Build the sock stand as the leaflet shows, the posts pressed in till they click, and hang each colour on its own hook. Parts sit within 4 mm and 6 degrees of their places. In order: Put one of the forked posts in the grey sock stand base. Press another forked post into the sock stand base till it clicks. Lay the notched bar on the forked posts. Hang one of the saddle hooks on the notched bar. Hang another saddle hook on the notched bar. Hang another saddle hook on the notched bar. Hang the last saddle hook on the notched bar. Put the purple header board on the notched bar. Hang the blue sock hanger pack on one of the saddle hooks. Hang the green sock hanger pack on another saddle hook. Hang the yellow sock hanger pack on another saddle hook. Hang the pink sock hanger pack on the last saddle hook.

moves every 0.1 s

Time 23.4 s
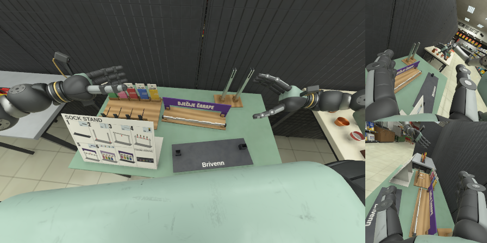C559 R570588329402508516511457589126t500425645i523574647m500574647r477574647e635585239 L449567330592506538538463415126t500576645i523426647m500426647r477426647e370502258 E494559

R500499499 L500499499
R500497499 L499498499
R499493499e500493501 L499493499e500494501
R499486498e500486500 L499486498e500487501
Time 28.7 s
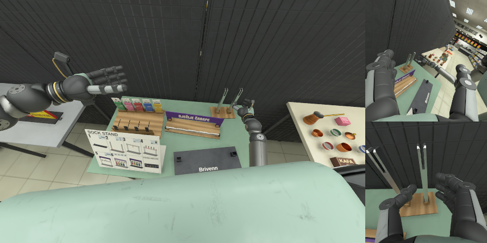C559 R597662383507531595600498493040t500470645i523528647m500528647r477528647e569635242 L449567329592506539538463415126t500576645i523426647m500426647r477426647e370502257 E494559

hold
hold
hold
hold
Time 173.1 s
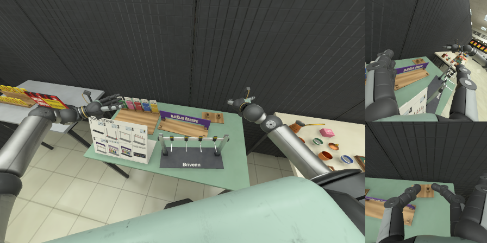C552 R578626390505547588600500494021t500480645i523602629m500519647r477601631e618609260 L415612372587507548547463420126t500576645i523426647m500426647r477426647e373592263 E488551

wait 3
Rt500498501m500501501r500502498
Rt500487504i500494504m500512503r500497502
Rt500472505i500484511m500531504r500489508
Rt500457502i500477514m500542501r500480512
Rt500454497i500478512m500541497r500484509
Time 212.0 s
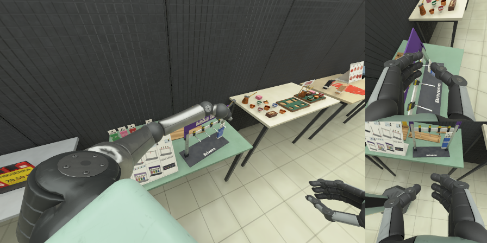C541 R597603282467569565584489554021t500480645i523518647m500518646r477518647e624577165 L572624415545559567562533429016t500518645i523484646m500484646r477484646e464598344 E538541

L494461517e510484507
L495465513
L497473508
L498484503
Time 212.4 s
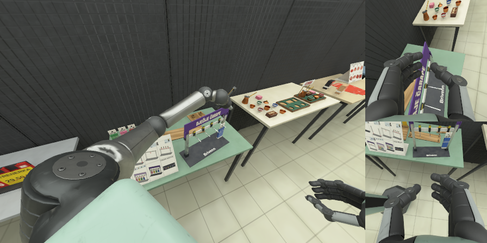C541 R597603282467569565584489554021t500480645i523518647m500518646r477518647e624577165 L571610421545560567562533429017t500518645i523484646m500484646r477484646e467592346 E538541

hold
hold
L498499500
hold
B497503500
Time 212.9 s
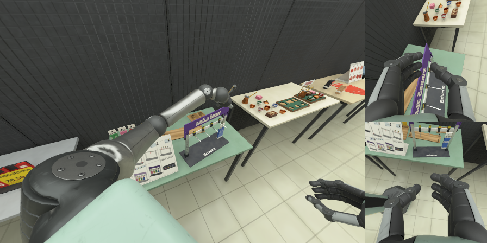C541 R597603282467569565584489554021t500480645i523518647m500518646r477518647e624577165 L570608422545560567562533429017t500518645i523484646m500484646r477484646e468592347 E538541

B492509500
B487516500
B481522500
B476528500
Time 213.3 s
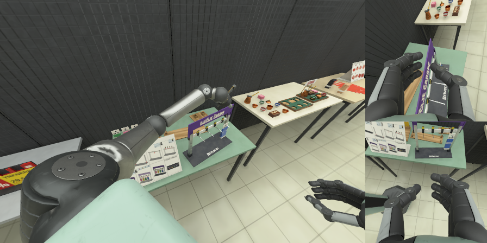C541 R596603282467569565584490554021t500480645i523518647m500518646r477518647e625576165 L569608422544560567562533429017t500518645i523484646m500484646r477484646e468592347 E538541

B471533500
B467537499
B463542499
B461545499
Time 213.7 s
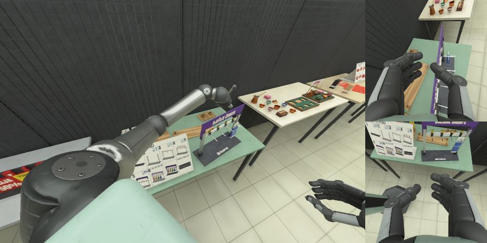C541 R597603282467569565584489554021t500480645i523518647m500518646r477518647e627576165 L570608422545560567562533429017t500518645i523484646m500484646r477484646e470592347 E538541

B457549500
B456551500
B454553500
B455552499
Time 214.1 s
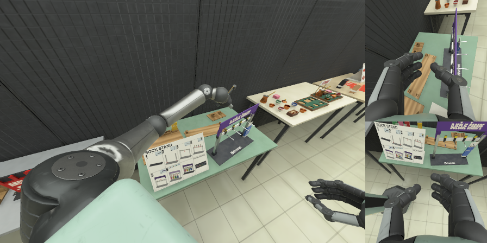C541 R597603282467569565584489554021t500480645i523518647m500518646r477518647e628576165 L570608422545560567562533429017t500518645i523484646m500484646r477484646e472592347 E538541

B454552500
B455552500
B456551499
B459548499
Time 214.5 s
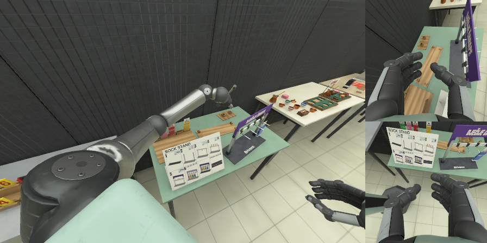C541 R598603282467569565584489554021t500480645i523518647m500518646r477518647e628577166 L571608422545560567562533429017t500518645i523484646m500484646r477484646e472592347 E538541

B460546500
B464541500
B468537500
B472532500
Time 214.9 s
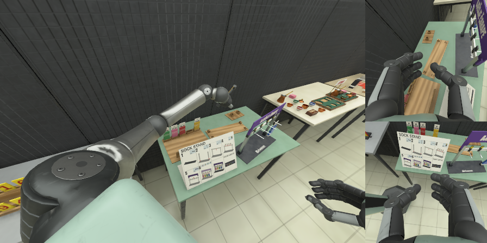C541 R598603282467569565584489554021t500480645i523518647m500518646r477518647e628577166 L571608422545560567562533429017t500518645i523484646m500484646r477484646e471592347 E538541

B477526500
B482521499
B488514499
B493508500
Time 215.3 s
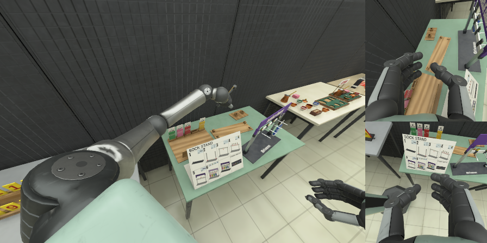C541 R598603282467569565584489554021t500480645i523518647m500518646r477518647e626577166 L571608422545560567562533429017t500518645i523484646m500484646r477484646e470592347 E538541

hold
L502499498
hold
hold
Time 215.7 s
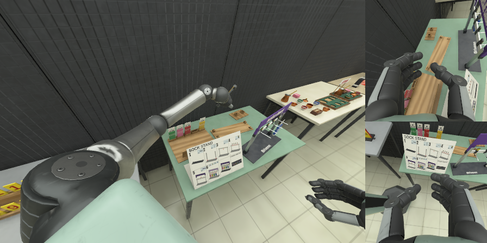C541 R597603282467569565584490554021t500480645i523518647m500518646r477518647e624577165 L570609422545560567562533429017t500518645i523484646m500484646r477484646e467592346 E538541

hold
hold
hold
hold
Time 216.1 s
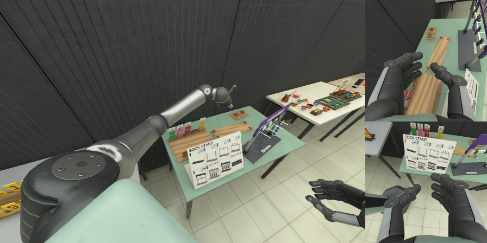C541 R598603282467569565584489554021t500480645i523518647m500518646r477518647e625576165 L570608422545560567562533429017t500518645i523484646m500484646r477484646e468592347 E538541

hold
hold
E495499
E474496
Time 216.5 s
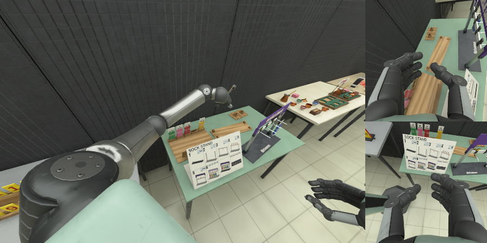C541 R597603283466569564583489555021t500480645i523518647m500518646r477518647e625577167 L568608422544560567563533430017t500518645i523484646m500484646r477484646e466592346 E537541

E443491
E415486
E402484
E413485
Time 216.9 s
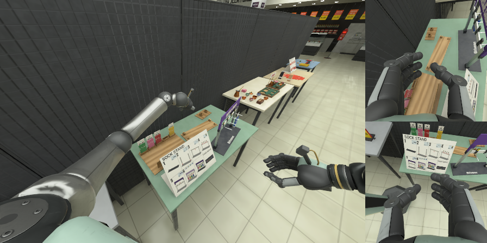C538 R573604313446569549559489580021t500480645i523518647m500518646r477518647e639578213 L498610434518560578583533455017t500518645i523484646m500484646r477484646e428593328 E517538

E442490
hold
hold
hold
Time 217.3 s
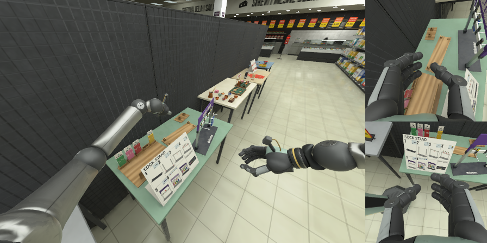C536 R559605323440569541547489588021t500480645i523518647m500518646r477518647e640578234 L468610432507560580589533468017t500518645i523484646m500484646r477484646e415594317 E509536

hold
hold
hold
L491495489500501499500
L482493480
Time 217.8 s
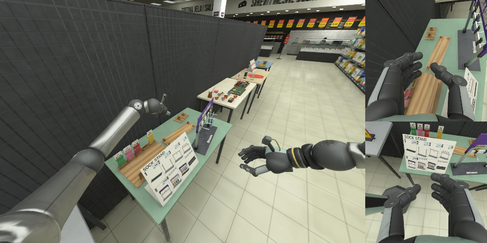C536 R559605323440569540547490588021t500480645i523518647m500518646r477518647e639578234 L465609429508560580589533467017t500518645i523484646m500484646r477484646e413594315 E509536

L471498474499501498500
L463507473498502497500
L459513473498502497500e466509476
L458516475499502498500
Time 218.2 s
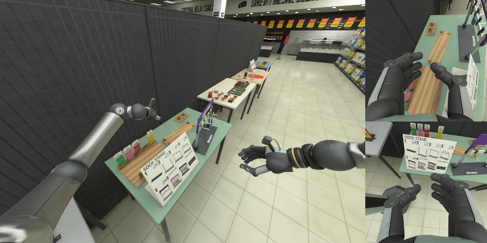C536 R559605323440569540547489588021t500480645i523518647m500518646r477518647e640578234 L450613419512561579589529465017t500518645i523484646m500484646r477484646e400599307 E509536

L457519476499502498500
L457521476498502497500
L458521477498502497500
L457522478498502497500
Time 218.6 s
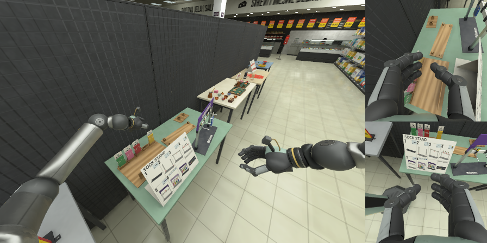C536 R559605323440569540547489588021t500480645i523518647m500518646r477518647e640578235 L432622409516562577589525461017t500518645i523484646m500484646r477484646e385602293 E509536

L458522479499502497500e471495468
L459523479499502498500
L460524480499502498500
L459525480499502497500
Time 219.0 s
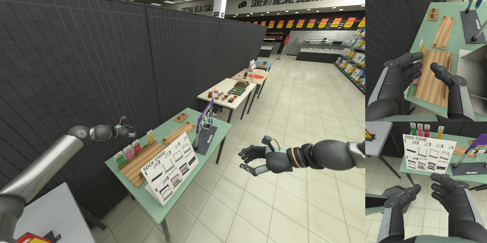C536 R559604324440569540547489588021t500480645i523518647m500518646r477518647e640578235 L414633401521563575588521458017t500518645i523484646m500484646r477484646e373599278 E509536

L459524480499502497500
L459525481498502497500
L459526482498502497500
L460527482499502498500
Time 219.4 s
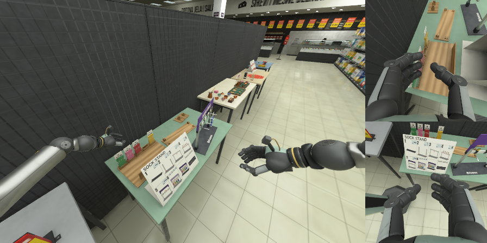C536 R559604324440569540547489588021t500480645i523518647m500518646r477518647e640578235 L396644393526563573588516455017t500518645i523484646m500484646r477484646e366595267 E509536

L460528482499502498500e493494486
L462528483499502498500e495495491
L462529484499502498500
L462532485499502497500
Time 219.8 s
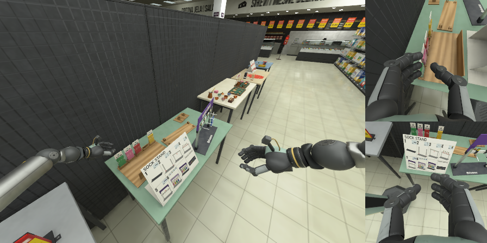C536 R559604324440569540547489588021t500480645i523518647m500518646r477518647e640579235 L379657387531563571586512451017t500518645i523484646m500484646r477484646e364593262 E509536

L465532489499501497500
L470532492499501498500
L481528497499501499500
L492521503499501499500
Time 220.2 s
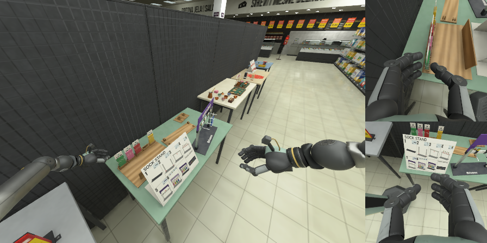C536 R559604324440569540547489588021t500480645i523518647m500518646r477518647e640579235 L368671385535563569586508449017t500518645i523484646m500484646r477484646e367597267 E509536

L498513503
L500504501
hold
hold
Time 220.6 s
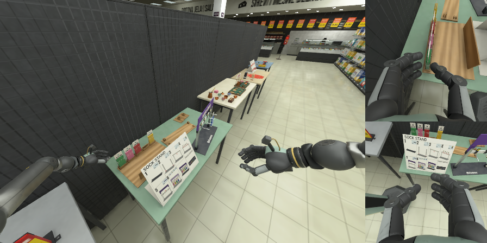C536 R559604324440569540547489588021t500480645i523518647m500518646r477518647e640578235 L367674386535564569586508449017t500518645i523484646m500484646r477484646e369598271 E509536

hold
hold
hold
hold
L501498498
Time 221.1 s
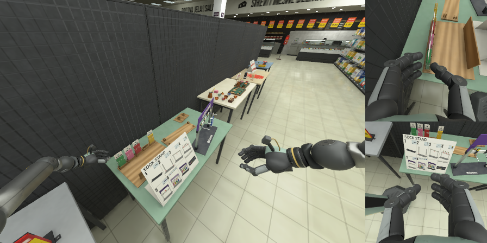C536 R559605324440569540547489588021t500480645i523518647m500518646r477518647e640579235 L367674386535564569586508449017t500518645i523484646m500484646r477484646e369598271 E509536

L502498498
hold
hold
hold
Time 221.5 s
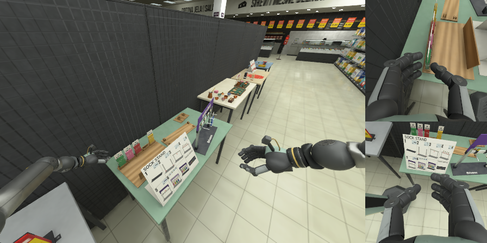C536 R559604324440569540547489588021t500480645i523518647m500518646r477518647e640579235 L367673386535564569586508449017t500518645i523484646m500484646r477484646e369598270 E509536

L505505506
L510511513500501501500
L513513517
L512513516
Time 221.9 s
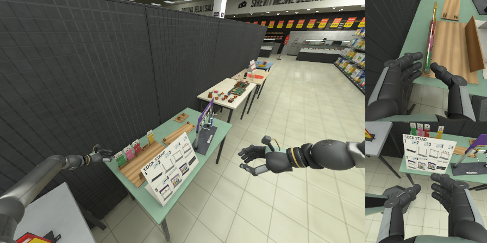C536 R559605324440569540547489588021t500480645i523518647m500518646r477518647e640579235 L371678391535564568585508448017t500518645i523484646m500484646r477484646e373601277 E509536

L512513514500500501500
L509511511
L505506506
L503502501
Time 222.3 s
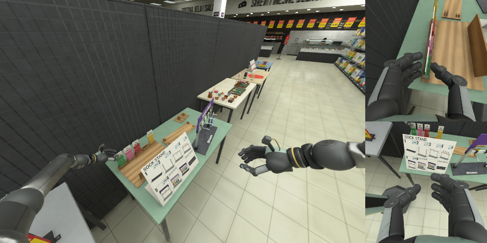C536 R559604323440569540547489588021t500480645i523518647m500518646r477518647e640578235 L374683396535564568585509448017t500518645i523484646m500484646r477484646e379602285 E509536

L501499499
hold
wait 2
Lt500497500i500502500m500503500r500502500
Lt500495500i500504500m500505500r500504500
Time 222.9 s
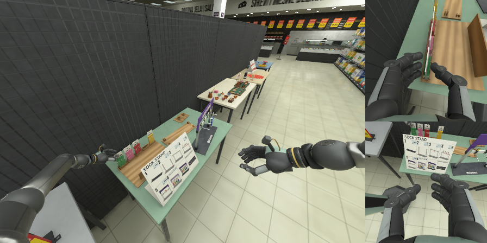C536 R559604324440569540547489588021t500480645i523518647m500518646r477518647e640578235 L374683396535564568585509448016t500518645i523484646m500484646r477484646e379602285 E509536

hold
Lt500495500i500504500m500505500r500504500
Lt500495500i500504500m500505500r500504500
Li500504500m500505500r500504500
